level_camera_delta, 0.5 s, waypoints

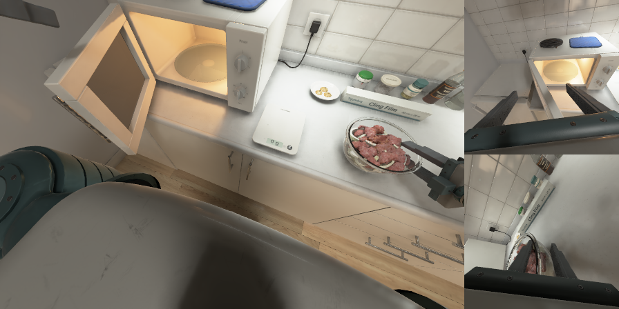R 555 427 249, 4 46 89, 28 85 -45, 47. L -383 114 348, 16 53 83, 98 1 -20, 128. Camera 492, 0 87 49, 100 0 0

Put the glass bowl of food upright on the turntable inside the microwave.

R501500500500499498489 L500500500
